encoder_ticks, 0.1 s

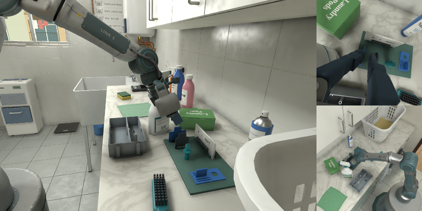R joints -34 16 106 -19 30 -151, 561 310 108, 49 14 -86, 32 -95 3, 15. Torso joints 83. Base. Camera 561 -306 395, -11 93 -35, 99 13 2
1661,2234,3249,1836,2389,324,15,83,0,0,2048

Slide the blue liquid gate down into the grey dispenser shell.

1663,2236,3248,1866,2371,279,15,83,0,0,2048
